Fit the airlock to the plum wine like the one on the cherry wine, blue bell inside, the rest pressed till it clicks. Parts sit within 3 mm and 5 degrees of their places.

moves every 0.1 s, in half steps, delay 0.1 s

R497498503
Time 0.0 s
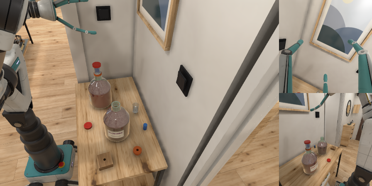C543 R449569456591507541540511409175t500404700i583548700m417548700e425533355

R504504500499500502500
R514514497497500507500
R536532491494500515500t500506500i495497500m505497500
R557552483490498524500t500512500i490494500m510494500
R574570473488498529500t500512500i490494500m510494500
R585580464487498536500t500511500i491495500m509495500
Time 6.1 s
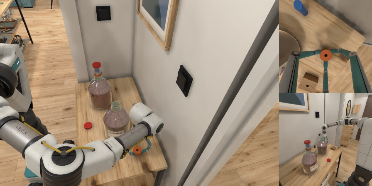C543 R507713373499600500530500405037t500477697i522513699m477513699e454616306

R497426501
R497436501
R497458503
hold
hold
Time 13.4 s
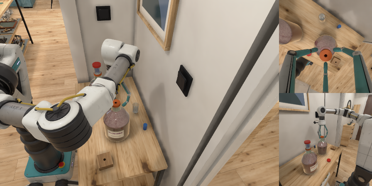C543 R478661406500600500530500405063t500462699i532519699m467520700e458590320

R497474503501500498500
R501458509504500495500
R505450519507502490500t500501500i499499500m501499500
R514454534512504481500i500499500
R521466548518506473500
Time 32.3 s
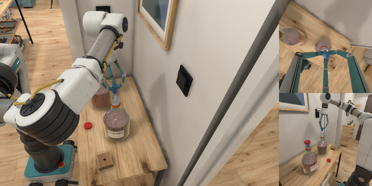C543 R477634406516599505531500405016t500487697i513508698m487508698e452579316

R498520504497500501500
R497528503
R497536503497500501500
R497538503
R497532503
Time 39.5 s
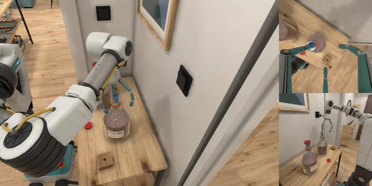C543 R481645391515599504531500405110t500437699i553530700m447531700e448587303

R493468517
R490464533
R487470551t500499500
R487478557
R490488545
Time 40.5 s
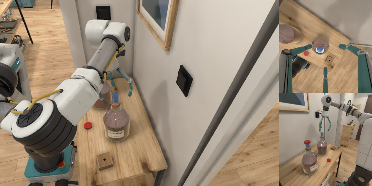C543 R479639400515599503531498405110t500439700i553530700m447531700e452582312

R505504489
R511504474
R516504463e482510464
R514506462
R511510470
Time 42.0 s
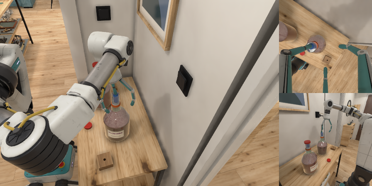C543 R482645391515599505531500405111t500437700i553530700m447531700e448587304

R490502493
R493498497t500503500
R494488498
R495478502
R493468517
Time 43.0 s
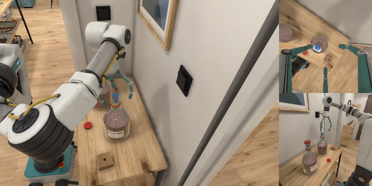C543 R480639398515599503531498405109t500439700i553530700m447531700e450583309

hold
R497498503
hold
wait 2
R501498492
R506500481e488502477
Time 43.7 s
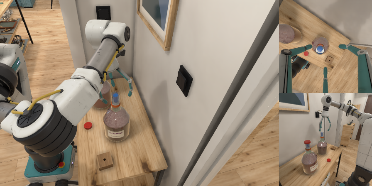C543 R479639400515599503531498405109t500439700i553530700m447531700e451582312

R510502465
R512506457
R510514461
R506524474
R503528488
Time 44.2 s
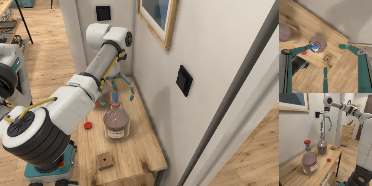C543 R482640393515599504531499405109t500439700i553530700m447531700e449584306

R499526497
R499520502
R499512502
hold
R497504501
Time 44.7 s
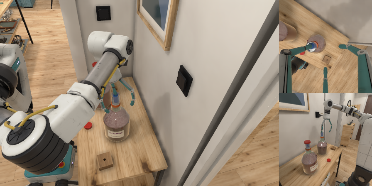C543 R482645392515599504531499405110t500438699i553530700m447531700e449586304

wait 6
Rt500502501
hold
hold
R498502499
R497502497
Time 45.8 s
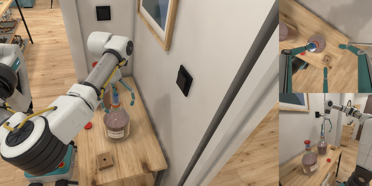C543 R482645392515599505531500405110t500438700i553530700m447531700e448587304

hold
R495502496t500502500
R496502494
R496502494
R496500494t500503500
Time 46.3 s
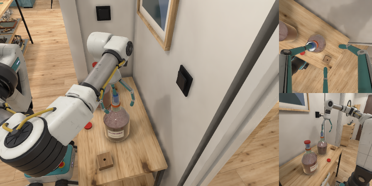C543 R482645391515599505531500405110t500437700i553530700m447531700e448587303

hold
hold
Rt500503500
hold
hold
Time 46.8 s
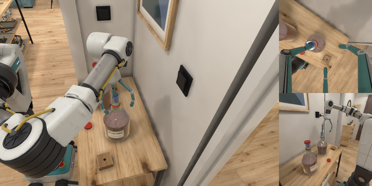C543 R482645390515599504531499405109t500440699i553530700m447531700e448587303

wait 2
R496502500
Rt500501501
R494502500
R492502499
R492502499
R492502499t500501500
Rt500500499
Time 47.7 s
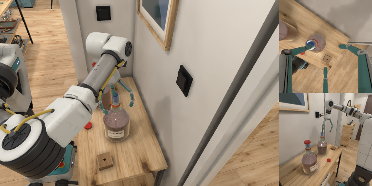C543 R481645390515599505531500405109t500440700i553530700m447531700e447587302

hold
Rt500499500
hold
hold
hold
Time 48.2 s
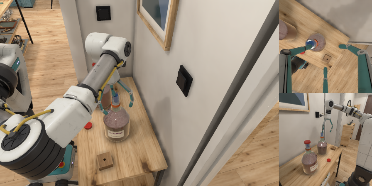C543 R481645390515599504531499405109t500439699i553530700m447531700e447587302

R496500500t500500501
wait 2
R496500500
R496498500
R496492500
R497480503
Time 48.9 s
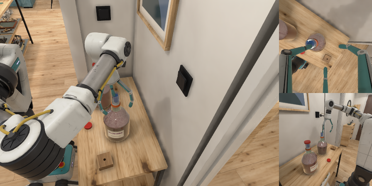C543 R481645389515599504531499405110t500438700i553530700m447531700e447587302

R497468507
R497464507
R497470507
R496480505
hold
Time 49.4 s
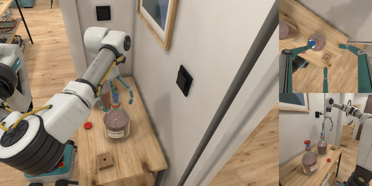C543 R481640390515599503531498405109t500439700i553530700m447531700e447585303

hold
hold
hold
R492498514504500495500
R484500528508500490500t500501500i498499500m502499500
R468502550516498483500t500507500i493497500m507496500e493500491
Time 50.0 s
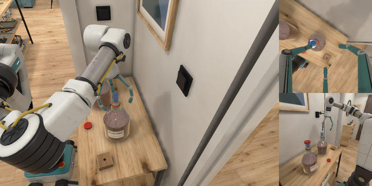C543 R480639390516599504531499405109t500439700i553530700m447531700e447584304

R455506570523498477500t500510500i490495500m510494500e492496492
R444508587529498473500t500510500i490494500m510494500
R439508598532498470500t500511500i490494500m510494500
R438510602533498468500t500512500i491494500m509495500
R438512602533496468500t500505499i493496499m507496499
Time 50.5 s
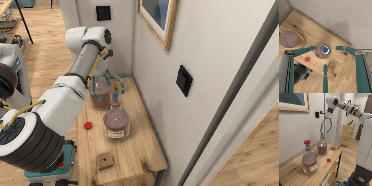C543 R473640405531593519532508406082t500452700i541524700m459523700e447583304

R437520593531496472500t500518496i477486495m524487495
R438532580526496480500t500504499i496498499m503498499
R443554554512498492500t500498501i504503501m495503501e526504541
R445578527500500506500t500492502e527514539
R448598504488500519500i505503501e527528533
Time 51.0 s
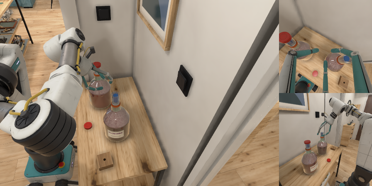C543 R462645424546581536537520409056t500464699i529517698m471517698e452582313

R450610490481500525500e529540530
R451616483478500527500
R451618482477500529500
R451618482477500529500
R451618482476500531500
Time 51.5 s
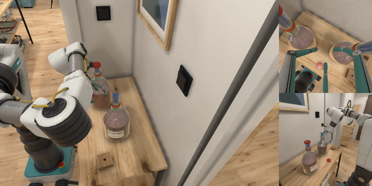C543 R451668422533591526534515407065t500461700i534520699m466520699e458589322

R451620482475500529500e527562533
R451620482475500529500
R453620482477500529500
R455618483478500527500
R462610486482500523500
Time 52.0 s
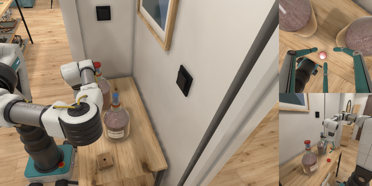C543 R440694417513599510531505405065t500461700i534520699m466520699e464602330

R470598489487500516500
R481574494492500510500
R488552497e502530505
hold
R497510501
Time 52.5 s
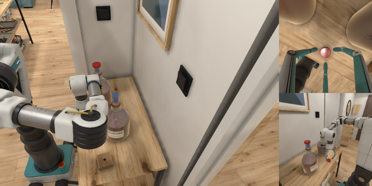C543 R434713414501600500531500405066t500461700i534520699m466520699e466615335

hold
hold
R497504501
R497508501
R496518500499500502500
R496522500t500503500i498498500m502499500
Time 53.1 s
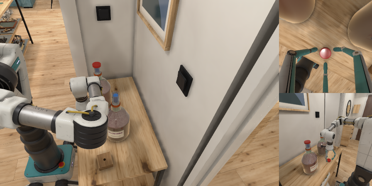C543 R434715414501600500531500405066t500461700i534520699m466520699e466617336

R496522500t500509500i493496500m507496500
R497518501t500512500i490494500m510494500
Rt500505500i491495500m510494500
Rt500505500i496498500m504498500
Rt500507498i493496498m506496498
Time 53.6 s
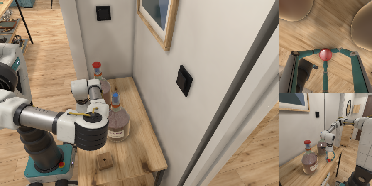C543 R434719414500600500531500405045t500471700i525514699m474515699e466619336

Rt500521494i475486492m524487492
R497492501t500532488i460477482m540477482
R497480501t500532488i458475480m541476481
R497456501t500529490i460476482m539477483
R500434500t500527491i461476482m538478483
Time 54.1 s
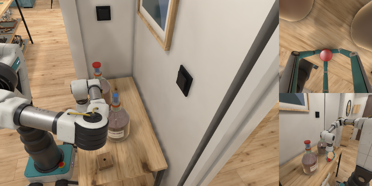C543 R434718414500600500531500405040t500476698i523515699m477514699e466619336

R499428502i463477483m537478484
R497438501t500526491
R497460501i462477483
hold
hold
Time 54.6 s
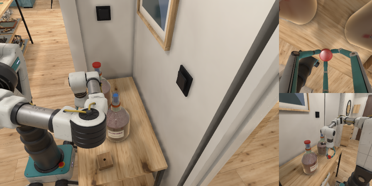C543 R434707413500600500531500405040t500476698i523515699m476514699e466612334

hold
Rt500526492m538479484
hold
R501490503
R507476505
R517450505e495466485
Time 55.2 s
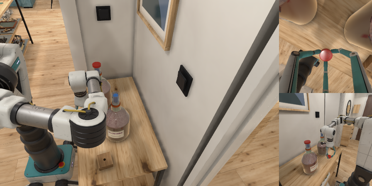C543 R434705413500600500531500405040t500476698i523515699m477514699e466611334

R529420508e492450477
R542396509t500525492i462478483m537480484e489438476
R547378511e486436472
R549372512e484434476
R551368513
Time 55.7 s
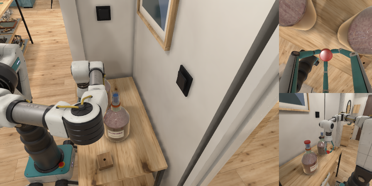C543 R440690415500600500531500405040t500476698i523515699m477515699e464602331

R552368511m538480484
R552368511
R552368511
R549368512
R553374507e484452496
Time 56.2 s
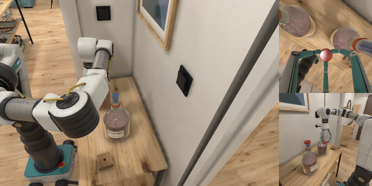C543 R452663417500600500531500405040t500476698i523515699m477515699e461589329

R559384499e483456493
R569404479e483468480
R583426457e482484464
R586454445
R580480445
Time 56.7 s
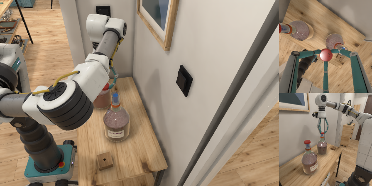C543 R465641415500600500531500405040t500476698i523515699m477515699e458581327

R559500458i461479482m538480483
R535512474
R514514488
hold
R499504502501500498500i460478482m540480483
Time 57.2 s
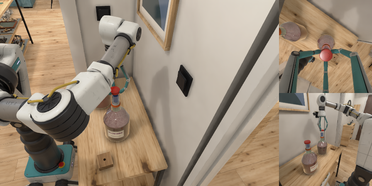C543 R477640406499600500531500405040t500476698i523515699m477515699e457583321

hold
hold
Ri461478483
hold
R497502503
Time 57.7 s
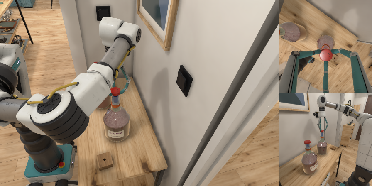C543 R478641406500600500531500405040t500476698i523515699m477515699e456583321

R497508503
R497516503
R497520503
R497520501
R497516501t500524493i461479483m539480483
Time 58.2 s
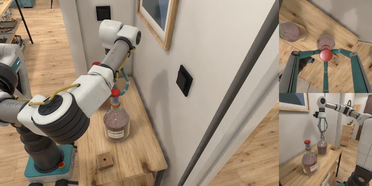C543 R477644406500600500531500405040t500476698i523515699m477515699e457585321

R497512501
R497508503498500499500
hold
R497502503
Ri462480483m539481484
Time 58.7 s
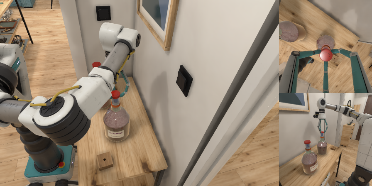C543 R477646406500600500531500405040t500476698i523515699m477515699e457586321

hold
hold
R497506501
R497510501
R497514501
R497516501
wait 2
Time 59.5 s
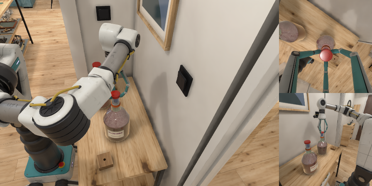C543 R477646406501600500531500405040t500476698i523515698m477515698e457586321

R497506501i460479483m540480483
R497500501
R497496503
R497494503
hold
hold
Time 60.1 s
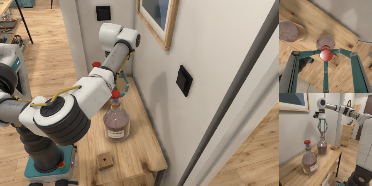C543 R477646406500600500531500405040t500476698i523515699m477515699e457586321

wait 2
Rt500512497i479489493m521490493
R497498503t500499500i500500501m500500501
Ri501500500m499500500
Rt500499500i501501500m499501500
Rt500498500i501500499m499501499
Rt500497500i501501500m499501500
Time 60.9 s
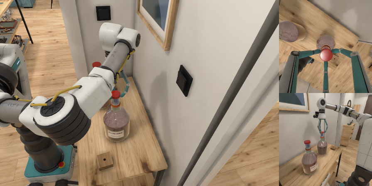C543 R477646406500600500531500405045t500474698i525517699m475517699e457586321

Rt500490501i508503500m492503500
Rt500490501i508503500
Rt500492501i506502500
Rm497501500
R497492501t500498500
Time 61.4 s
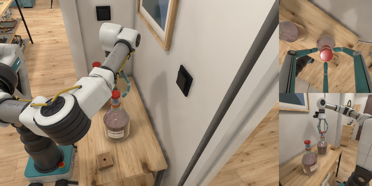C543 R477646406500600500531500405064t500462699i533520699m467520699e457586321

R497482501
R494468500501500498500
R486452496502500494500e485478483
R473448491508500486500e475476466
R458452482512500477500e463476443
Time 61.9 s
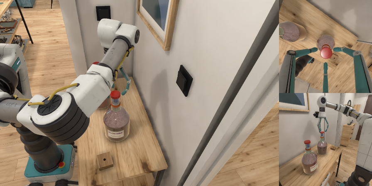C543 R476640406503600501531500405065t500461699i533520699m466520699e455583319

R443464476515500469500
R434474470517500466500
R429480468518500462500
R427482467518500462500
R429482468520500463500
